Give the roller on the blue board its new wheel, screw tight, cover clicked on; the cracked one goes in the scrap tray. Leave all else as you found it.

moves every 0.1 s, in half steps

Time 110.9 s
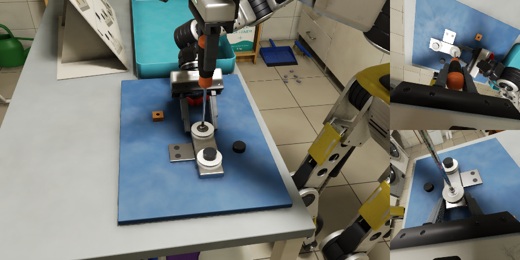C541 R505627397511563423401501486048e543598496 L505585395499600500476499597029e559539346

L500502500501602497500
L500496500501564497500
L501490502500516500500
L503488501500460500500
L503492501502416499500
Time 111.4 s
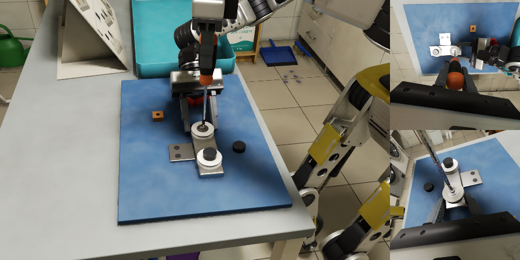C541 R505627397511563423401501486048e543598496 L506583395500600501502499600029e559539346

L500498500502398499500
L500500500500394500500
L500500500500392500500
L500500500500394500500
L500500500500394500500
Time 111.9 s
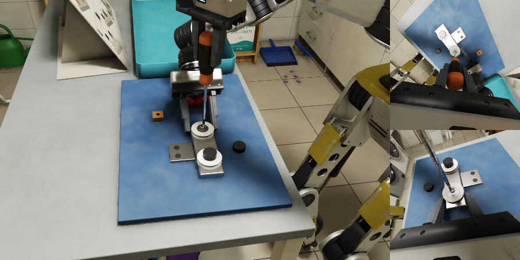C541 R505627397511563423401501486048e543598496 L506583395499600501418499557029e559538346

L499500503500392500500
L499500503501392502500
L498500501501394502500
L500498500500394500500
L500498500500392500500
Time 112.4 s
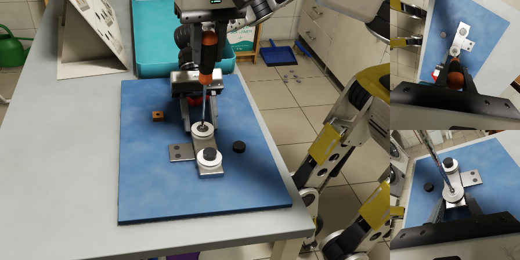C541 R505627397511563423401501486048e543598496 L505583395499600500408499462029e559537347

L498500501500392500500
L498500501500394500500
L498500501500394500500
L499500498500392500500
L499500498500392500500
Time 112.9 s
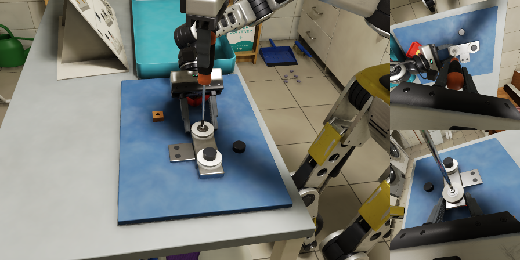C541 R505627397511563423401501486048e543598496 L505583395500600499482499402029e559536348

L500500500500394500500
L500498500500394500500
L499498498500392500500
L499500498500392500500
L500500500500394500500
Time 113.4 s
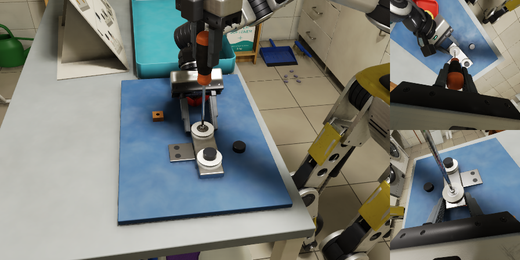C541 R505627397511563423401501486048e543598496 L505583395501600499573499432029e559535348

L502498499500394500500
L501498497500400500500
L499500498500436500500
hold
L501500502500496500500
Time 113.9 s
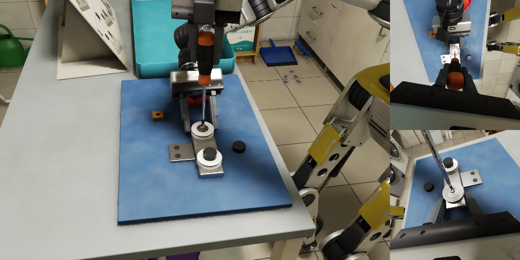C541 R505627397511563423401501486048e543598496 L505583395501600500599499483029e559534348

hold
hold
L499508498501500502500
L502514499501508502500
L502512499501544502500
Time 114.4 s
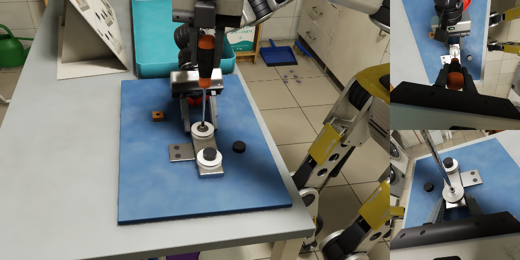C541 R505627397511563423401501486048e543598496 L505585395500600500597500477029e559535347

L500504500498584501500
L500504500500604500500
L500504500500608500500
L500504500500608500500
L499504503500608500500
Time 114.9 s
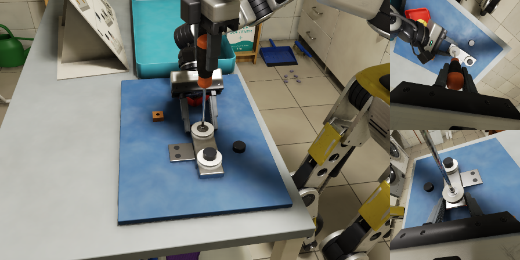C541 R505627397511563423401501486048e543598496 L505585395500600500538500408029e559536347

L499504503500608500500
L500504500500610500500
L500504500500610500500
L500504500500608500500
L499504503500608500500
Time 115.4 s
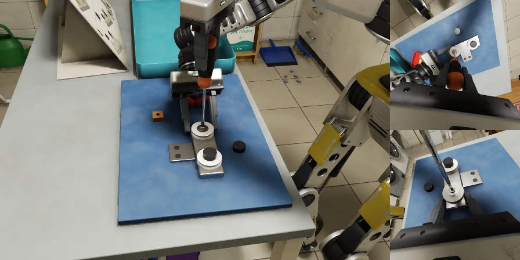C541 R505627397511563423401501486048e543598496 L505585395500600499443499418029e559537347

L499504503500608500500
L501504502500608500500
L500504500500608500500
L500504500500610500500
L498504501499610498500
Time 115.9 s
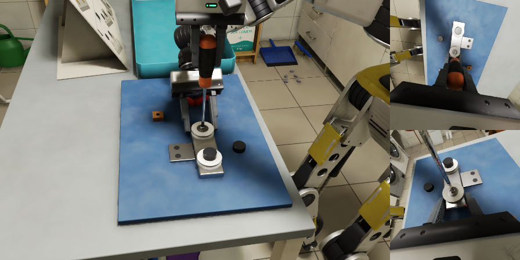C541 R505627397511563423401501486048e543598496 L505585395499600499400499504029e559538347

L500504500499608498500
L501504502500608500500
L500504500500608500500
L500504500500608500500
L500504500500608500500
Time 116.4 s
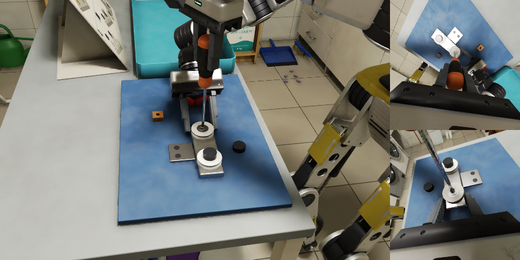C541 R505627397511563423401501486048e543598496 L505585395499600500449500586029e559539347

L500504500500608500500
L500504500499608498500
L500502500499602498500
L501496502500566500500
L501490502500518500500
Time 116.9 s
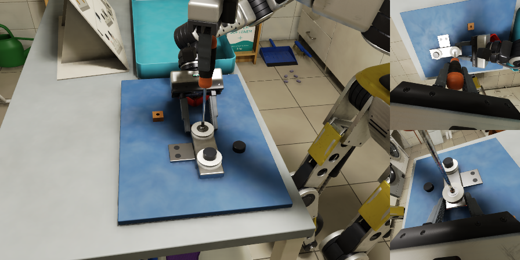C541 R505627397511563423401501486048e543598496 L505585395499600500524500597029e559540347

L500488500500460500500
L500494500500414500500
L500498500500396500500
L500500500500392500500
L500500500501392502500
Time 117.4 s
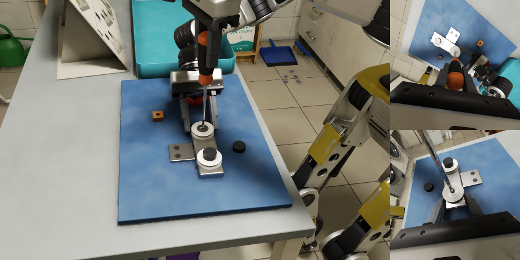C541 R505627397511563423401501486048e543598496 L505584395500600499445500584029e559538347

L498500501501392502500
L500498500500392500500
L500500500500392500500
L500500500500392500500
L500500500501392502500
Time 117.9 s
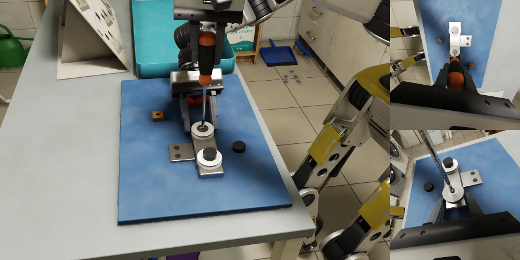C541 R505627397511563423401501486048e543598496 L505584395500600499400500499029e559538348

L500498500501392502500
L499498498500392500500
L500500500502392499500
L500500500500392500500
L500500500500392500500
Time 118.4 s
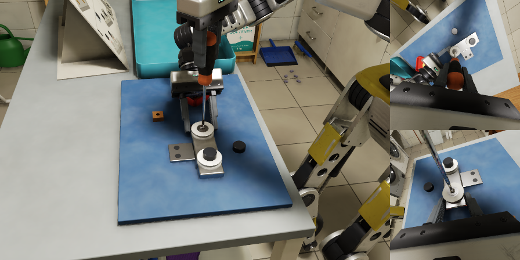C541 R505627397511563423401501486048e543598496 L505583395500600499448499415029e559537348

L500500500500400500500
L500500500500438500500
L500498500500478500500
L500500500500496500500
hold
hold
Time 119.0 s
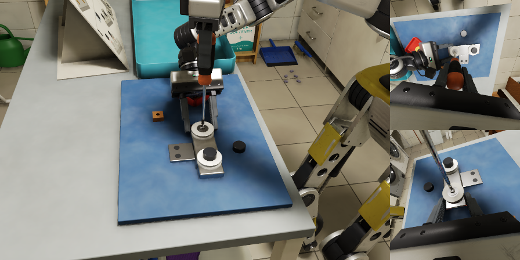C541 R505627397511563423401501486048e543598496 L505584395500600500483500401029e559536348

L500508500
L501514497500508500500
L501510497500544500500
L500504500500584500500
L498504501500606500500
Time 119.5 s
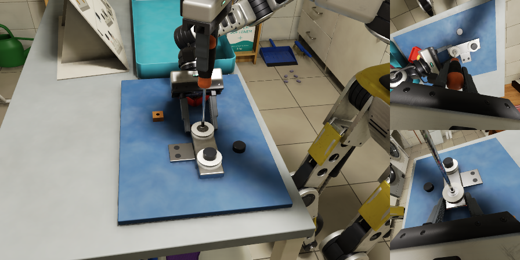C541 R505627397511563423401501486048e543598496 L505585395500600500453500412029e559537347

L498504501500610500500
L500504500500610500500
L500504500500610500500
L500504500500610500500
L498504501500602500500
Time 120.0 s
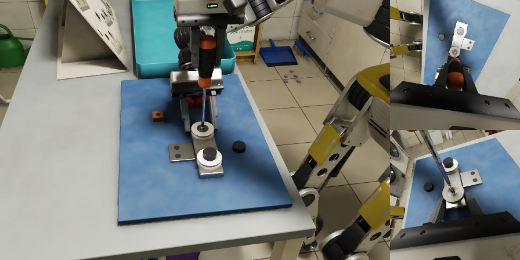C541 R505627397511563423401501486048e543598496 L505585395500600500400500493029e559538347

L500504500500566500500
hold
hold
hold
L498506501500516500500
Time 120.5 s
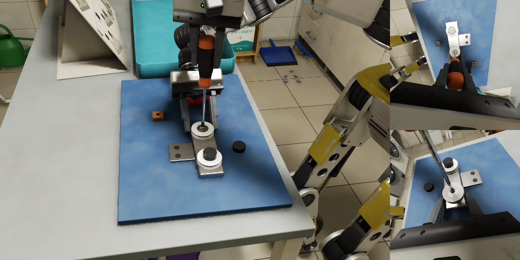C541 R505627397511563423401501486048e543598496 L505585395499600500402500522029e559539347

L498508501500532500500
L500510500500540500500
L500510500500540500500
L500510500500540500500
L498510501500540500500
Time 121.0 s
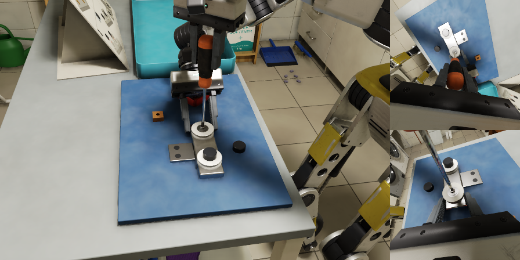C541 R505627397511563423401501486048e543598496 L505585395499600500415500552029e559539347

L498510501500540500500
L498510501500540500500
L500510500500540500500
L500510500500540500500
L500510500500542500500
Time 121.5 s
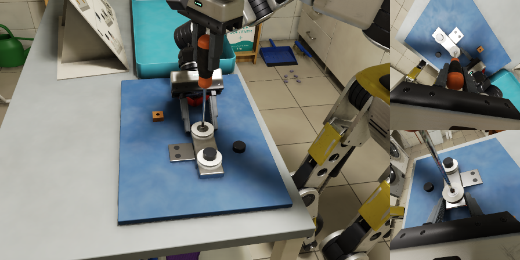C541 R505627397511563423401501486048e543598496 L505585395499600500438500578029e559539347

L498510501500540500500
L498510501500532500500
L500510500500524500500
R500500500500498500500 L500500500500496500500
hold
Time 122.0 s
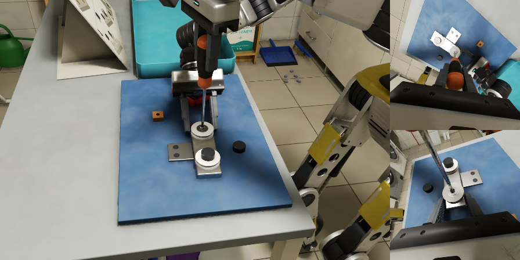C541 R505627397509563423401501489048e544599496 L505585395499600500450500586029e559539347

hold
L500500500
hold
L500500500500500500500
L500502500499496498500
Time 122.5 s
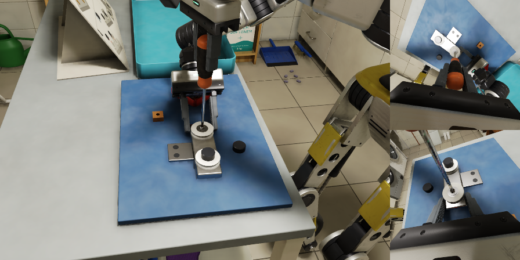C541 R505627397509563423401501489048e544599496 L505585395499600500448500585029e559539347

L500502500499492498500
L500498500499492498500
L502496499500492500500
L502492499500492500500
R500500500500498500516 L502490499
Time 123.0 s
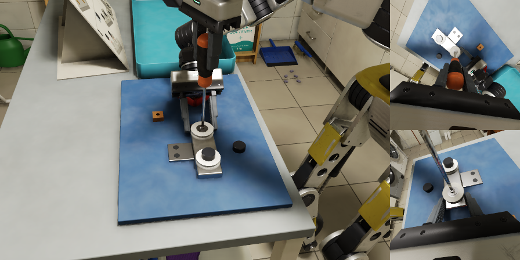C541 R504627397510563423401501488048e544598496 L505584395500600500442500582029e559539347

L501494502499498498500
hold
hold
hold
hold
R500494500 L499492498
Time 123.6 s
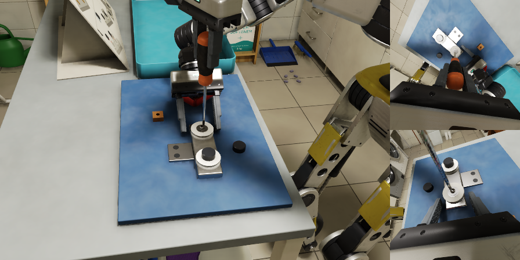C541 R505627397511563423401501487064e544598496 L505584395500600499442501581029e558538348

R500478500 L500476496
R503460498500502500500 L510462482501504502500
R513444494500506500500 L526458451500514500500
R528440488500514500500 L540464424502524499500
R550446479498524501500 L546476411502528499500
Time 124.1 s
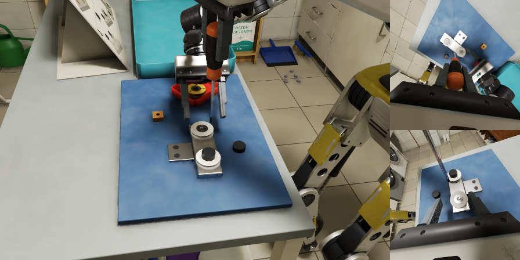C541 R507616396507563422400501492064e542596498 L510575385500600500450500587029e562535338

R568468473497530499481 L549484407500528500500e552494412
R572508472497530499500 L550490409499528498500e557484421
R562536474496526500500 L544492419499526498500e554488434
R541540482496518500500 L532496441499518498500e540498454
R523530491497510499500 L518498464499510498500
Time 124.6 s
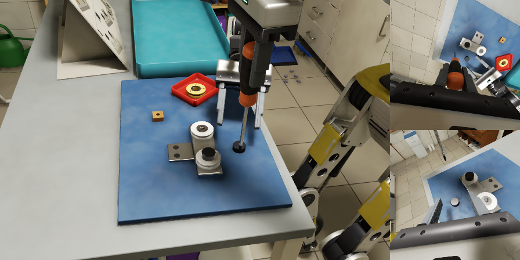C541 R523618389487560421401500516064e550603499 L521572363500600500471500596029e575533318

R508516498 L507498484500506500500
L502500496500502500500
L500500500
hold
hold
hold
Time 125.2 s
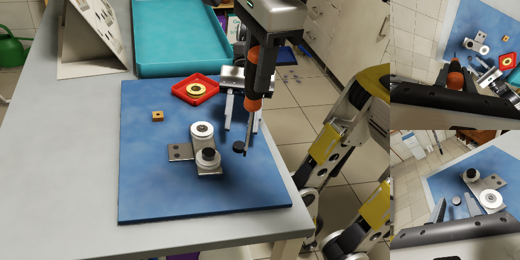C541 R524620388486560421402501518045e552604499 L522572361500600500474500596029e577533317

R501510495
R500522488
R500528484
R498528485
R498524489500502500500
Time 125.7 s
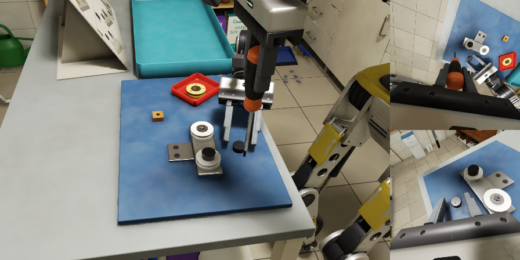C541 R524625386486560421402501518045e553606496 L522572361500600500474500596029e577533317

R500518496
R500510500
hold
hold
R500500500500500500460
R500500500500500500460
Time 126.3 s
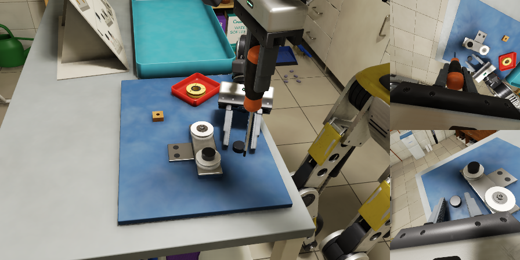C541 R524628385486560421402501518033e554607496 L522572361500600500474500596029e577533317

R500500500500500500467
hold
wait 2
R500494500
R498484501
R487462506500504500500
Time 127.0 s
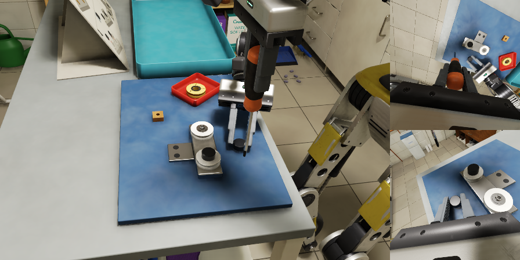C541 R523625385486560421402501519026e554607496 L522572361500600500474500596029e577533317

R468446513500508500500
R437452524502516499500
R415470533502522499500
R420492530500520500500
R442508524498516501500
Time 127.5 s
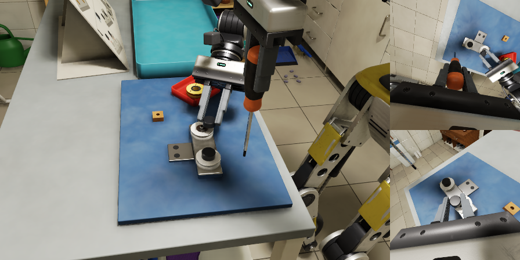C541 R506617392474561425406501533026e549603497 L522572361500600500474500596029e577533317

R471512513
R490510504501504502500
hold
hold
hold
R503500498
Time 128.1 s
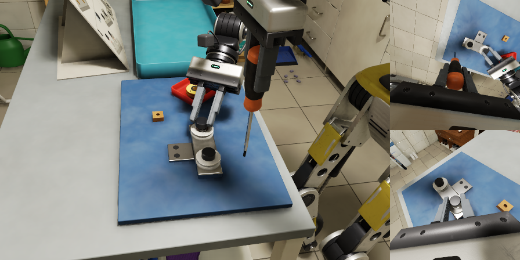C541 R504619393471561426407500536026e549603498 L522572361500600500474500596029e577533317

R503502498
R503506501
R501512502
R500516500
R500516500
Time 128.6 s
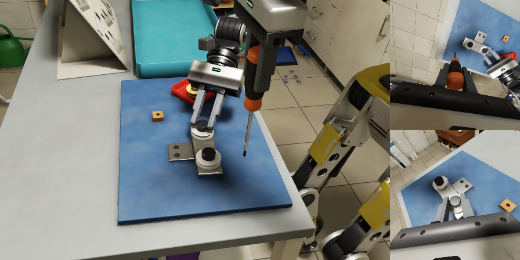C541 R504620393471560425407500536026e550603498 L522572361500600500474500596029e577533317

R500520500
R501524502
R501526502
R500522500
R500514500
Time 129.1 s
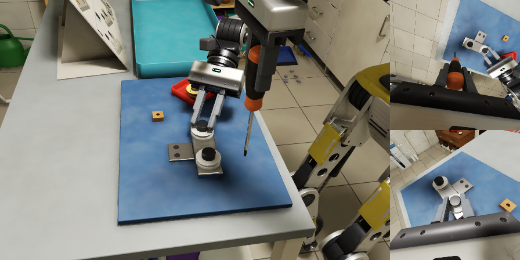C541 R504621393471559425407500536026e551604498 L522572361500600500474500596029e577533317

R500504500
R500502500
hold
hold
hold
R500502500502500499519
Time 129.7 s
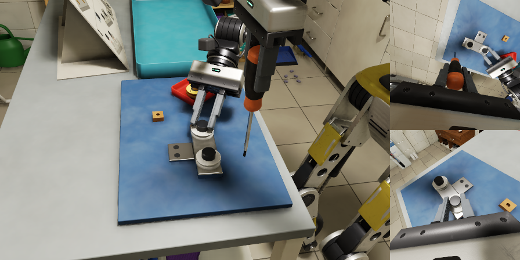C541 R504621393471560425407501536026e550604498 L522572361500600500474500596029e577533317

hold
hold
hold
R500496500 L498500501
R501482502499500498500 L493504504501500506500
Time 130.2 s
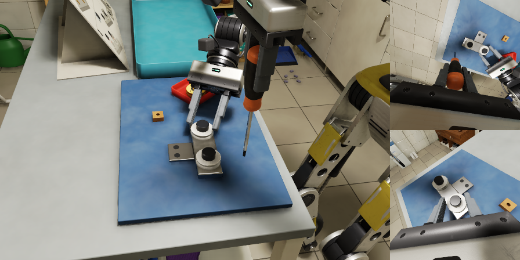C541 R505620393472561426407501536045e550603498 L521572361500600500474500596029e577533317

R501468506497504495500 L487510506506500513500
R506472517494512487500 L477516509509500523500
R509482527495518480500 L469522514512500530500
R511490533493520474500 L467524518513500532500
R512490535491522473500 L465524519514500534500
